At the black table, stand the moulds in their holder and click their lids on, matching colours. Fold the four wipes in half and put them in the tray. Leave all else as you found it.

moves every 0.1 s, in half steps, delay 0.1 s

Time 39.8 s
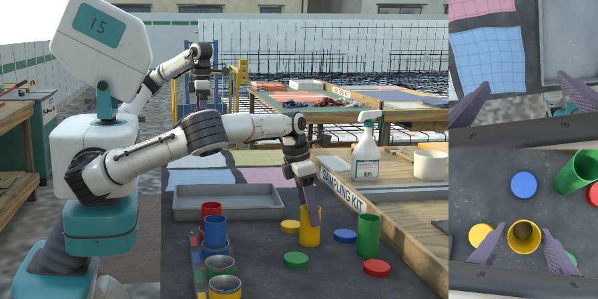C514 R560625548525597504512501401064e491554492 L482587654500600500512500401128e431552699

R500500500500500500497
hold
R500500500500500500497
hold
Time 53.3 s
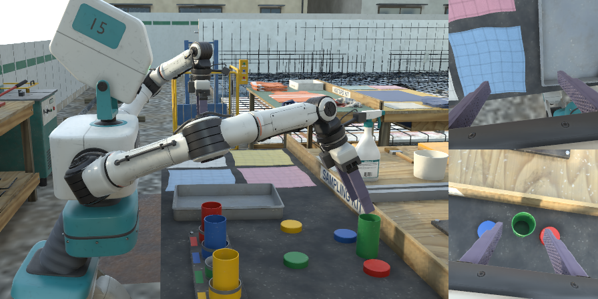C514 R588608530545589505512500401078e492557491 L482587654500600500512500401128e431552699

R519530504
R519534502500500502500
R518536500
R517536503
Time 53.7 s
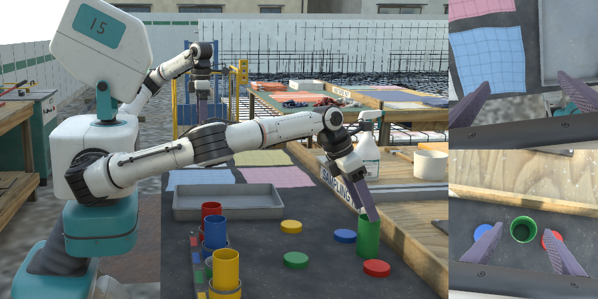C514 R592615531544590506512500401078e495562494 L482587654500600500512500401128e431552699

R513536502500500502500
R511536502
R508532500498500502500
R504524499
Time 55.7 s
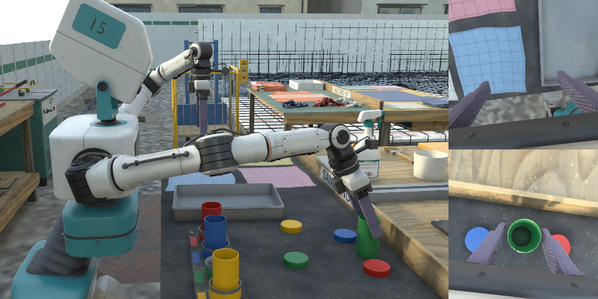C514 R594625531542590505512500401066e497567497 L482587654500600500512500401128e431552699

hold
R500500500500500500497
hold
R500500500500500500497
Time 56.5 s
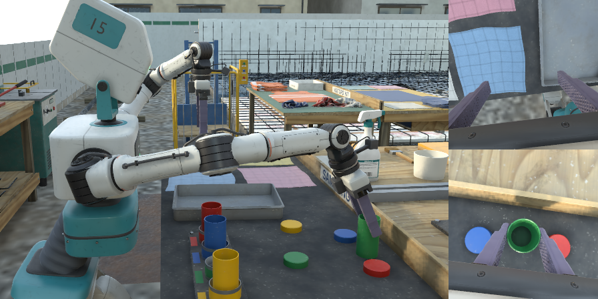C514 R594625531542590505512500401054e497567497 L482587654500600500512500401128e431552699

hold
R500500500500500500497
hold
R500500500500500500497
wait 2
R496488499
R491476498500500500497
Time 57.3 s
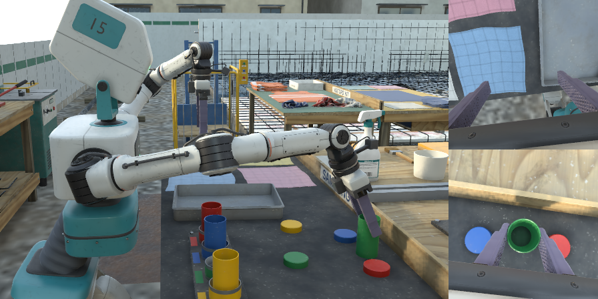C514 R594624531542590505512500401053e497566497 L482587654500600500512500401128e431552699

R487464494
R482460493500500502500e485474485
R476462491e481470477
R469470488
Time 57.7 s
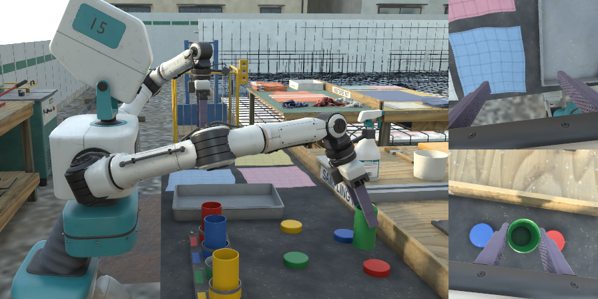C514 R590616530542591505512500401053e494561494 L482587654500600500512500401128e431552699

R464480483
R460484481
R455486476
R450488473
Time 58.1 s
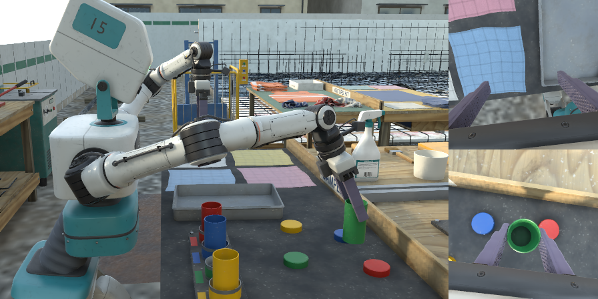C514 R581612525542591505512500401053e489557483 L482587654500600500512500401128e431552699

R448492472
R445492470
R443492468
R440492467
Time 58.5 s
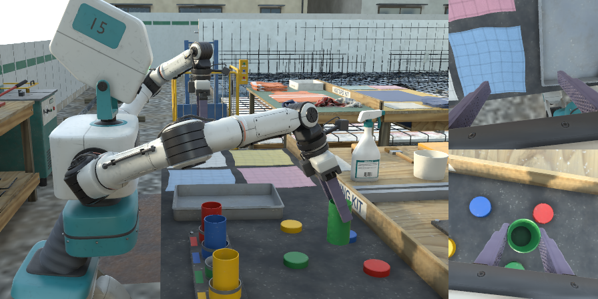C514 R570610519542590505512500401053e481555471 L482587654500600500512500401128e431552699

R440494467e455498448
R438494467e453500450
R437496468e454506452
R437498468500500502500e452512452
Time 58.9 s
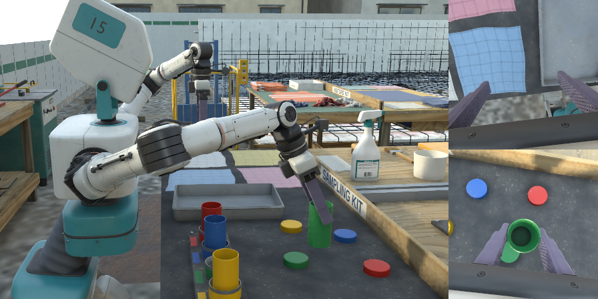C514 R556609511542590505512500401053e471556459 L482587654500600500512500401128e431552699

R437496472e453514456
R436496474e456516462
R437498478
R437500482
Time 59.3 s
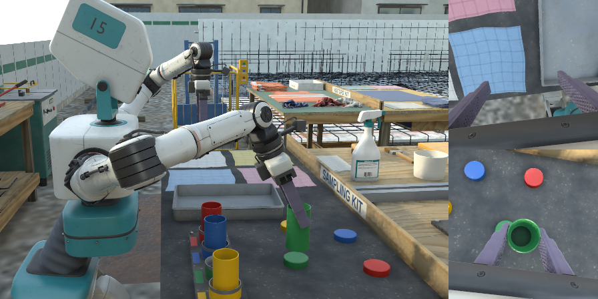C514 R542608506542590505512500401053e460560450 L482587654500600500512500401128e431552699

R438500486
R440500487
R440502487
R438502488
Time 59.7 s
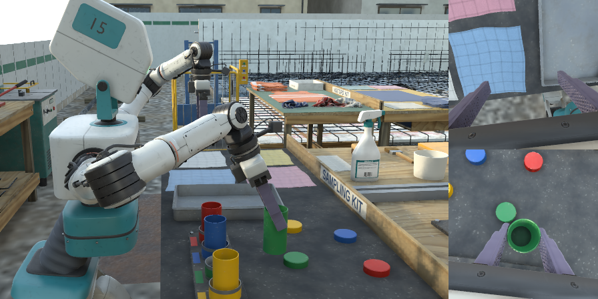C514 R529608502542590505512500401053e452566444 L482587654500600500512500401128e431552699

R437502490
R439502490
R439504490
R441506491
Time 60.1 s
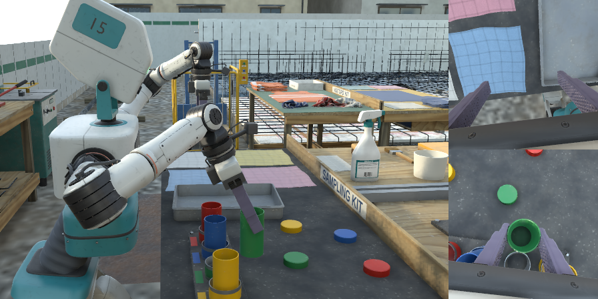C514 R515609500542590505512500401053e445573440 L482587654500600500512500401128e431552699

R445506492
R454504493
R462504495
R469504496
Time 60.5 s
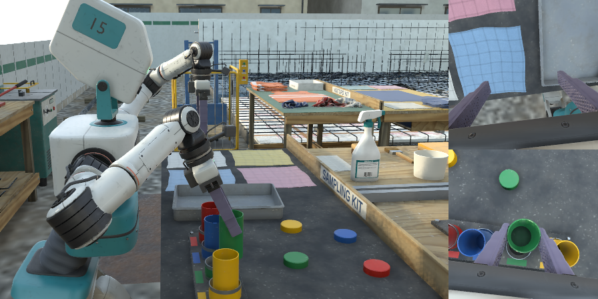C514 R505610498542590505512500401053e439580437 L482587654500600500512500401128e431552699

R475504499
R484502499
R492500500
hold
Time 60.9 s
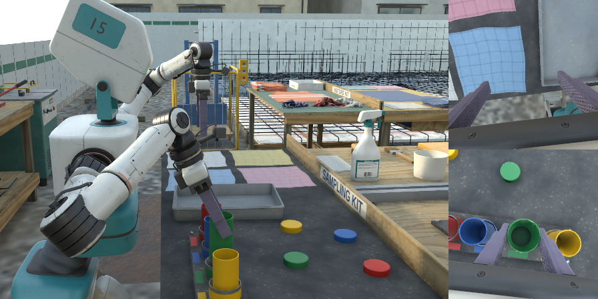C514 R501611498542591505512500401053e437582437 L482587654500600500512500401128e431552699

hold
hold
R502502500
R502506500
R502510500
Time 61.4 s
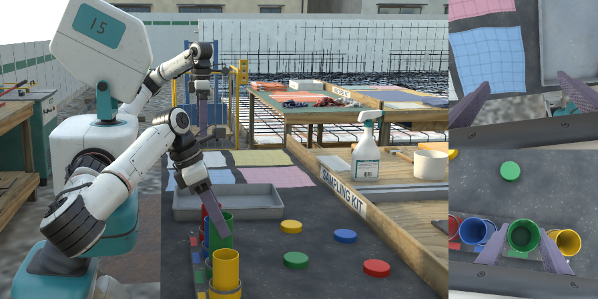C514 R501611498542591505512500401053e437582437 L482587654500600500512500401128e431552699

R502512502
R502510502
R500510500
R500510500
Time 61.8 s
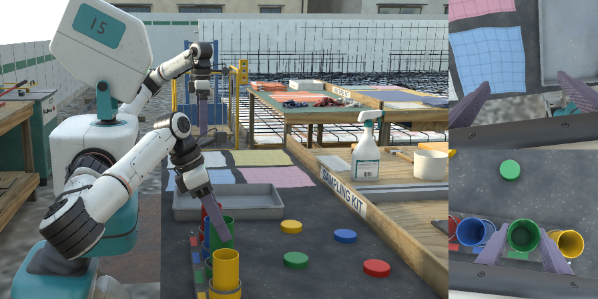C514 R502614498542591505512500401053e437583437 L482587654500600500512500401128e431552699

R500510500
R500512500
R502514500
R502512500
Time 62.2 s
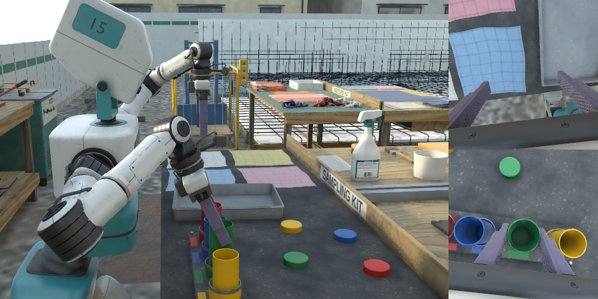C514 R501616498541591505512500401053e436584437 L482587654500600500512500401128e431552699

R502510502
R502510502
R502510500
R502510500
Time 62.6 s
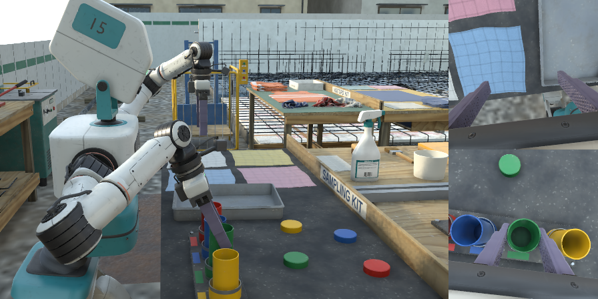C514 R501618498541591505512500401053e435585436 L482587654500600500512500401128e431552699

R502510500
R502510502
R502512502
R502512500
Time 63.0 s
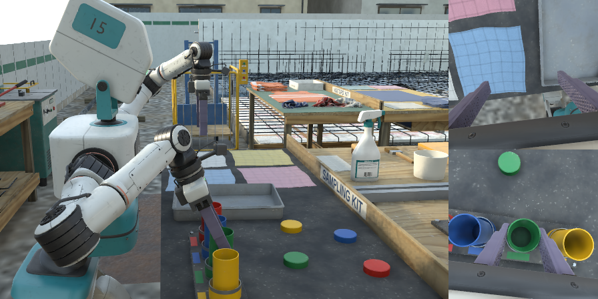C514 R501621498541591505512500401053e435586436 L482587654500600500512500401128e431552699

R502510500
R502510500
R502512502
R500500500
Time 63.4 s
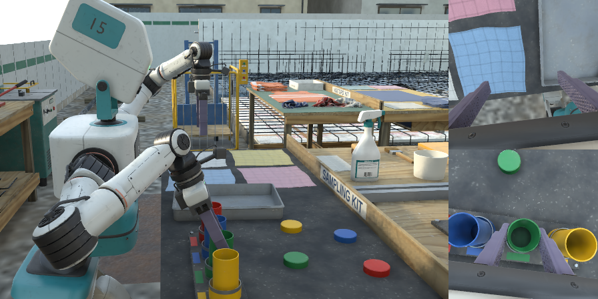C514 R501622498542591505512500401053e434587436 L481587654500600500512500401128e431552699

hold
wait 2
R502500500500500500497
hold
R502500500500500500516
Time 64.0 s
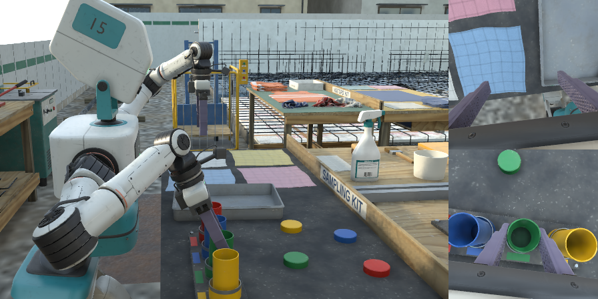C514 R502622498541591506512500401053e434587436 L482587654500600500512500401128e431552699

hold
hold
hold
hold
hold
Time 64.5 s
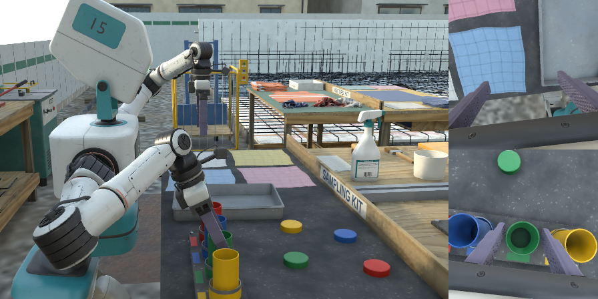C514 R502622498542591505512500401069e434587436 L482587654500600500512500401128e431552699

hold
hold
R500484500
R500466500
R500454502498500498500
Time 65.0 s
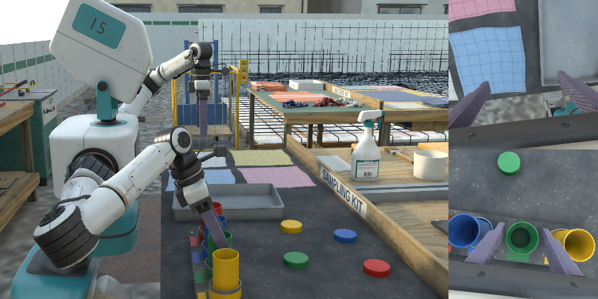C514 R502618498542591505512500401069e435586436 L482587654500600500512500401128e431552699

R502452502
R505452503499500504500
R505454505500500510503
R511456512498500513500
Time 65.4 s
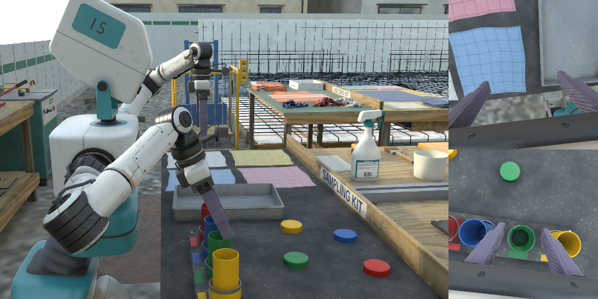C514 R502609499540592504512500401069e439581437 L482587654500600500512500401128e431552699

R516460519499500515505
R516470521498500513500
R514478518498500511500
R508488509
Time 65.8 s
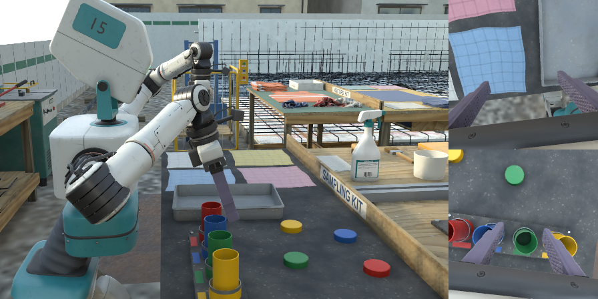C514 R506601503530595503512499401074e449567442 L482587654500600500512500401128e431552699

hold
hold
hold
hold
R513500506500500502500e505484507
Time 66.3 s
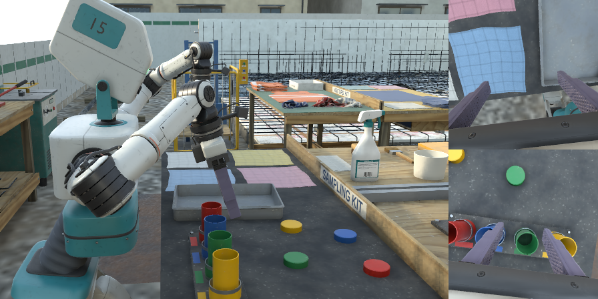C514 R506601503529596503512499401074e450567443 L482587654500600500512500401128e431552699

R529502511499500504503
R542504516500500508500
R551506519500500510504
R555508520500500510500
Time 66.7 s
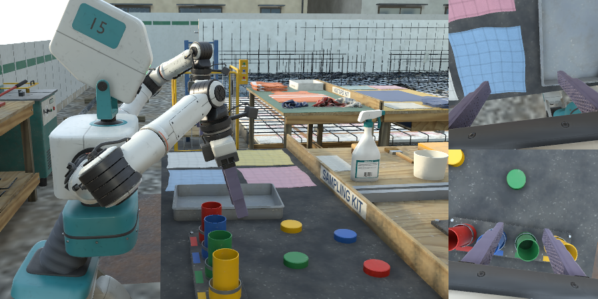C514 R513601506525597503512500401078e456561448 L482587654500600500512500401128e431552699

R555512520498500509500
R553514520498500509500
R551516519500500510503
R546518517500500510500e538486535
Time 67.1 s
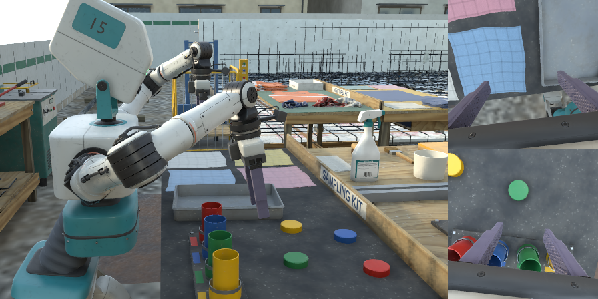C514 R523603510518598502512499401078e464557454 L482587654500600500512500401128e431552699

R542518518500500508500e536488536
R540520517499500506500e536492536
R540526515499500506500
R537532513499500506500
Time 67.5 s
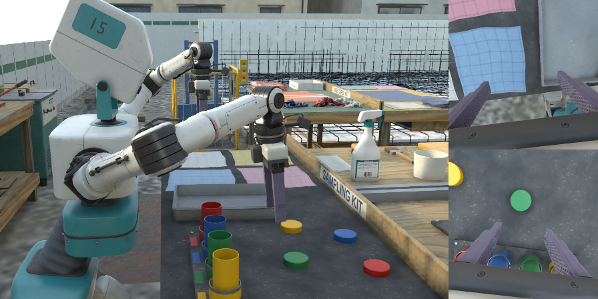C514 R534608514509600501512500401081e474555464 L482587654500600500512500401128e431552699

R535540513499502506503
R533546514499502506500
R531550512499500506500
R527550511499498504500
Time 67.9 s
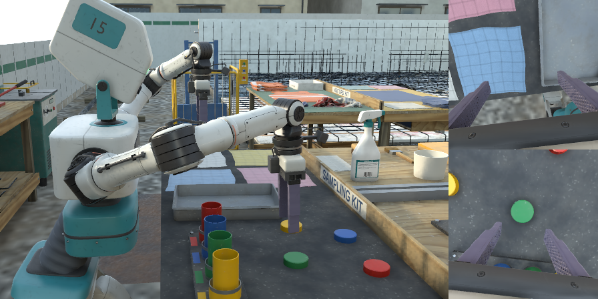C514 R541617517504600501512500401084e481558470 L482587654500600500512500401128e431552699

R520546510499500504500
R514536507
R509524504500500502500
R504510501
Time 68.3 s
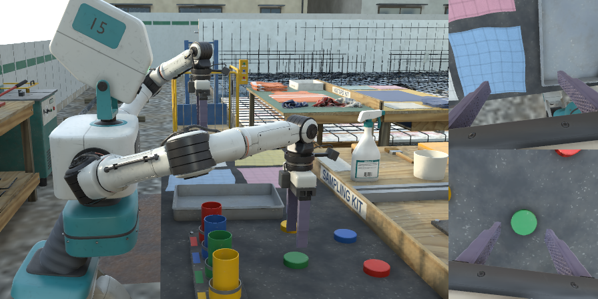C514 R545626519500600500512500401084e485561474 L482587654500600500512500401128e431552699

hold
R500500500
hold
hold
R500504500
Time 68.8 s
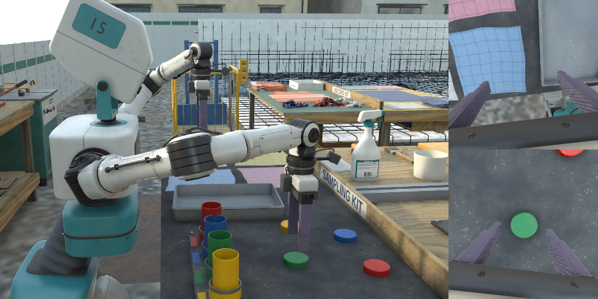C514 R546627519500600500512500401084e485562474 L482587654500600500512500401128e431552699

R500510500
R500512500
R500512498
R500512498500500500497
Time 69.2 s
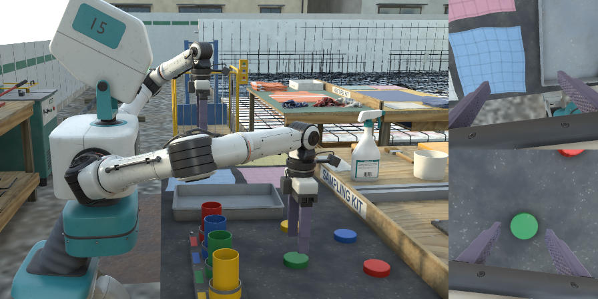C514 R546629519500600500512500401084e486563473 L482587654500600500512500401128e431552699

R500512498
R500510500
R500510500
R500512500e500498502
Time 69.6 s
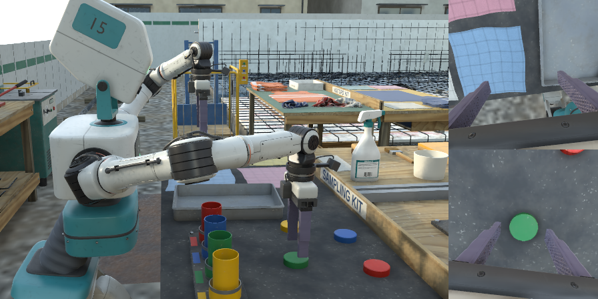C514 R546631519500600500512500401084e486563473 L482587654500600500512500401128e431552699

R500512500
R500510500
R500512500
R500512498
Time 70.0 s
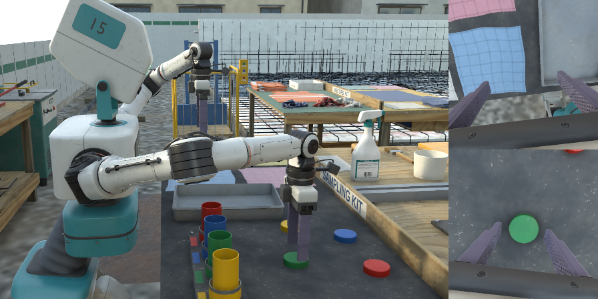C514 R546634519500600500512500401081e486564473 L482587654500600500512500401128e431552699

R500512498
R500512500500500500497
R500512500500500500496
R500510500
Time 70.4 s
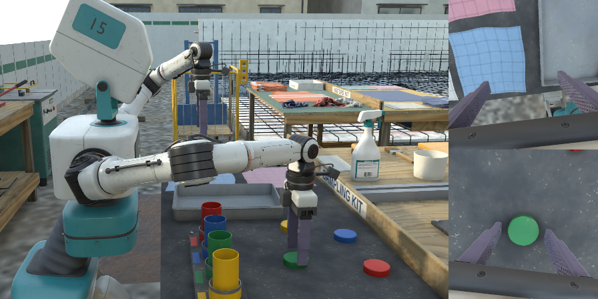C514 R546637518500600500512500401080e486565473 L482587654500600500512500401128e431552699

R500510500500500500496
R500512502
R500512500
R500510500
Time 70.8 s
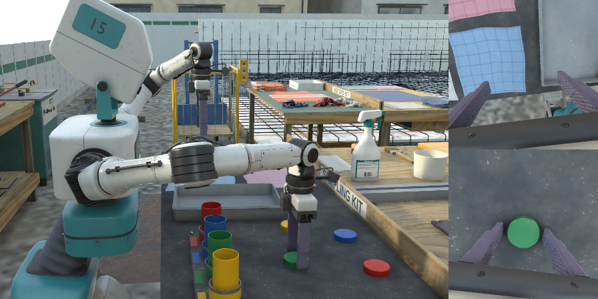C514 R546639519500600500512500401076e486566473 L482587654500600500512500401128e431552699

hold
hold
hold
R500500500500500500493
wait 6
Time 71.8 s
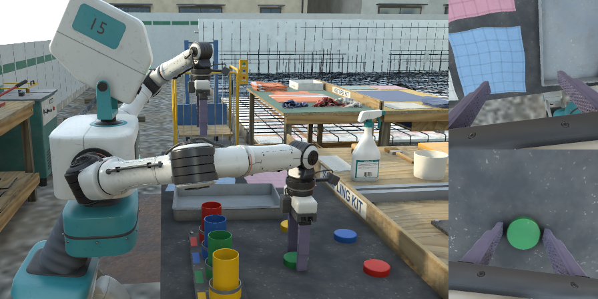C514 R546640519500600500512500401076e486566473 L482587654500600500512500401128e431552699

hold
R500500500500500500493
hold
R500500500500500500493
